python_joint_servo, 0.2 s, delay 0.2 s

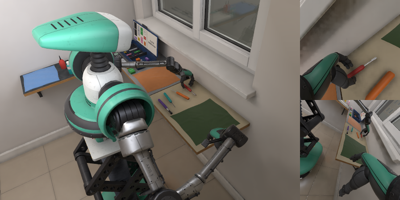R joints -7 52 11 117 87 -83 -58, 364 -291 113, 1 0 -100, 27 96 1, 96, tips 15 -12 123, 23 106 124, 6 106 125, -10 40 66, -21 39 60. L joints 39 43 -45 89 31 -57 36, 579 245 24, 0 0 -100, -100 1 0, 33, tips 15 -22 124, 23 -71 126, 6 -71 126, -10 -40 66, -22 -39 60. Torso joints 276. Base. Camera -101 -771 956, 29 71 -65, 88 -45 -10
right.servo_j([-0.116, 0.916, 0.197, 2.039, 1.515, -1.440, -1.016])
right.gripper.move(0.096)
right.move_thumb(0.015, -0.012, 0.123)
right.move_index(0.023, 0.106, 0.124)
right.move_middle(0.006, 0.106, 0.125)
right.move_ring(-0.010, 0.040, 0.066)
right.move_little(-0.021, 0.039, 0.060)
left.servo_j([0.676, 0.748, -0.788, 1.546, 0.546, -0.996, 0.633])
left.gripper.move(0.033)
left.move_thumb(0.015, -0.022, 0.124)
left.move_index(0.023, -0.071, 0.126)
left.move_middle(0.006, -0.071, 0.126)
left.move_ring(-0.010, -0.040, 0.066)
left.move_little(-0.022, -0.039, 0.060)
torso.move(0.276)
base.move(0.000, 0.000, 0.000)

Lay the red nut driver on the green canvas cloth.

right.move_little(-0.021, 0.040, 0.060)
left.servo_j([0.671, 0.741, -0.791, 1.536, 0.536, -0.985, 0.636])
left.gripper.move(0.034)
left.move_thumb(0.015, -0.023, 0.124)
left.move_index(0.023, -0.070, 0.126)
left.move_ring(-0.010, -0.040, 0.067)
left.move_little(-0.021, -0.039, 0.060)
